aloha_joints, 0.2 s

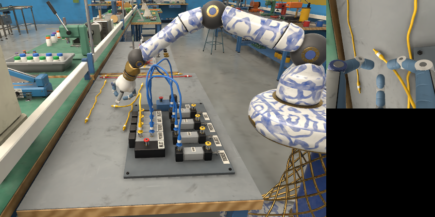R joints 29 67 22 63 -60 34 -117, 728 -273 856, 39 -35 -85, -64 56 -53, 29, tips 0 -23 133, 20 11 133, -20 11 133. Torso joints 568. Base. Camera 579 741 1309, -5 -89 -45, -100 6 -1
[0.512, 1.166, 0.392, 1.097, -1.054, 0.585, -2.049, 0.21, 0.000, -0.023, 0.133, 0.020, 0.011, 0.133, -0.020, 0.011, 0.133, 0.568, 0.000, 0.000, 0.000]

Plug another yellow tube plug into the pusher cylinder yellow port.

[0.521, 1.224, 0.422, 1.007, -1.039, 0.605, -2.127, 0.21, 0.000, -0.023, 0.133, 0.019, 0.011, 0.133, -0.019, 0.011, 0.133, 0.568, 0.000, 0.000, 0.000]
